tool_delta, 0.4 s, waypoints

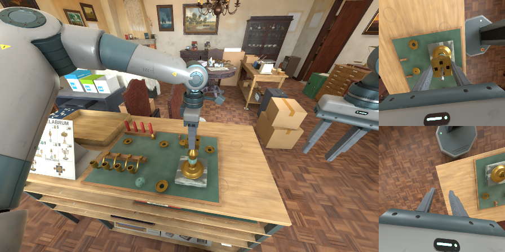R 390 296 259, 0 100 0, -85 0 52, 46. L 14 363 379, 0 100 0, -15 0 -99, 58. Base. Camera 1444, 0 60 80, 100 0 0

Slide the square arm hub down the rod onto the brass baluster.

R500500500 L500500516500500500490 B500500500
